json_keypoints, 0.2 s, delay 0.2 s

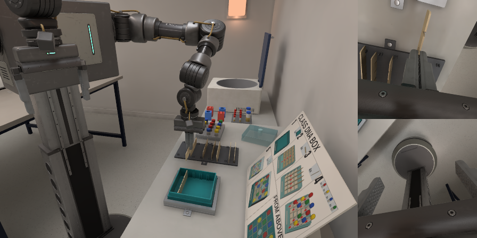R 381 -160 1242, 0 0 -100, -8 -100 0, 110. L 438 248 954, 0 0 -100, -91 -41 0, 1. Base. Camera 895 -341 1391, -60 70 -39, 76 65 -3
{"right": {"points": [381.6, -160.3, 1361.6, 386.3, -95.2, 1241.7, 376.0, -224.8, 1241.4]}, "left": {"points": [438.3, 247.7, 1073.6, 428.3, 243.4, 953.7, 447.3, 251.9, 953.6]}, "base": [0.0, 0.0, 0.000]}

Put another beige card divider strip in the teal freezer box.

{"right": {"points": [380.4, -160.6, 1361.8, 385.2, -95.4, 1242.0, 374.9, -225.0, 1241.6]}, "left": {"points": [515.8, 148.1, 1067.4, 506.6, 143.9, 947.4, 524.9, 152.2, 947.4]}}
